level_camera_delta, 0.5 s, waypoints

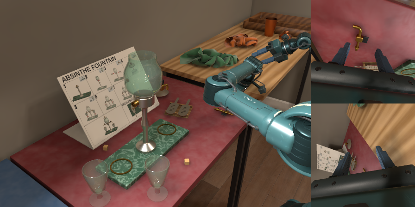R 480 517 1283, -76 54 37, 65 70 29, 62. L 315 640 1080, -27 94 21, -60 0 -80, 62. Base. Camera 709, -1 51 86, 100 1 0

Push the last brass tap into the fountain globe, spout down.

R500500500 L491555513500501500500 B500500500
